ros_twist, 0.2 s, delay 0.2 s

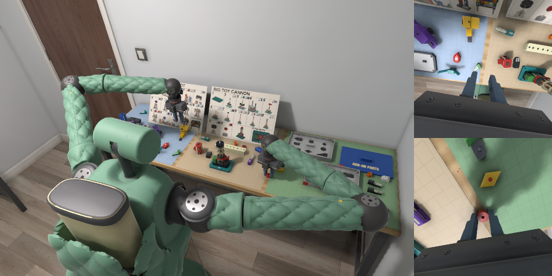R 547 -403 16, 0 0 -100, -34 -94 0, 24. L 637 121 212, 0 0 -100, -16 -99 0, 27. Camera -435 -554 1058, 71 34 -62, 36 -93 -10

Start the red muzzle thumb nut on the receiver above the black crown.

right_twist: {linear: {x: 0.002, y: 0.011, z: 0.063}, angular: {x: 0.01, y: 0.01, z: 0.02}}
right_gripper: {position: 0.019}
left_twist: {linear: {x: 0.000, y: 0.000, z: 0.000}, angular: {x: 0.00, y: 0.00, z: 0.00}}
left_gripper: {position: 0.027}
